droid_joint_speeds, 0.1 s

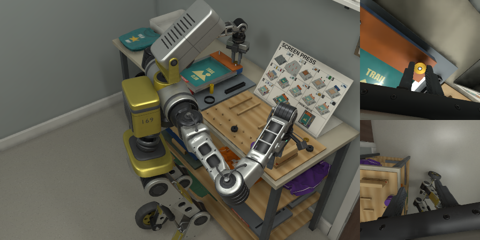R joints 98 90 -74 121 -76 111 90, 299 -389 1056, 0 0 -100, -83 -56 0, 60. L joints 76 44 -67 48 -106 93 -139, 562 423 904, 0 0 -100, 63 -77 0, 24. Torso joints 396. Base. Camera -311 -1139 2051, 25 71 -66, 94 -34 -1

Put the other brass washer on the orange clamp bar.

[0.00, -0.01, 0.00, 0.00, 0.00, 0.00, 0.01, 0.46, -0.12, -0.03, -0.01, -0.07, 0.00, -0.15, -0.03, 0.84, -0.001, 0.000, 0.000, 0.00]
